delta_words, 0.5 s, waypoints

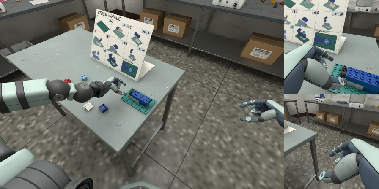R 348 378 245, -64 70 31, 43 -1 90, 28, tips 12 11 104, 13 67 106, 5 37 62, -8 34 55. L -85 450 420, 75 66 11, 12 2 -99, 32, tips 13 -9 105, 12 -71 106, 5 -36 62, -8 -33 55. Base. Camera 1331, 0 76 65, 100 0 0

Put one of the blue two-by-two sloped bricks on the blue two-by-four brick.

R away 1 open 1t500500500i499501500m500500500r500500500 L left 93 down 6 away 37 tipnear 3 ccw 34 tipleft 1 open 3t500502500i500499500m500500499r500500499 B500500500
